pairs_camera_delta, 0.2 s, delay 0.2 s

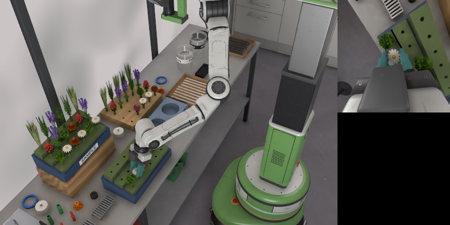R -143 256 1623, -22 83 51, -63 -52 58, 34. Base. Camera 2192, -5 -71 -70

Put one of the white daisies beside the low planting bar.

position x=+1 y=+5 z=+5 grip=+13 | base forward=+0 left=+0 turn_left=+0.0
